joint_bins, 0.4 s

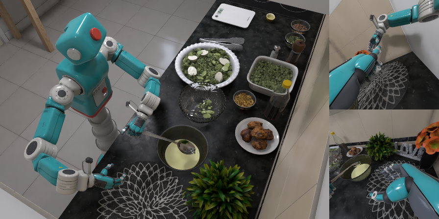R joints 65 73 -37 73 -62 74 -149, 385 -287 1101, 0 86 -50, 97 -13 -23, 41, tips 10 6 82, 14 56 82, 3 56 82, -8 56 81, -18 58 72. L joints 63 7 -53 88 90 -53 -7, 321 -146 1046, -28 -58 -76, -34 80 -48, 0, tips 36 -66 51, 16 -31 37, 3 -30 36, -9 -28 32, -20 -28 31. Torso joints 382. Camera 719 -502 1936, -31 49 -82, 88 48 -4

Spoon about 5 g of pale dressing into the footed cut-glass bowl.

128 128 128 128 128 128 128 166 128 128 128 128 128 128 128 128 128 128 128 128 128 128 128 125 128 127 126 128 129 124 0 128 128 128 128 128 128 128 128 128 128 128 128 128 128 128 128
